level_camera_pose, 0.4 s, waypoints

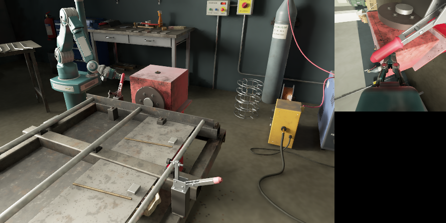R -284 521 1457, 93 36 -10, -36 93 5, 0. Base. Camera 1460, -1 46 89, 100 2 0
R429630614593536490464593505000 B500500500

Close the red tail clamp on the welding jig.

R425623604 B499501500
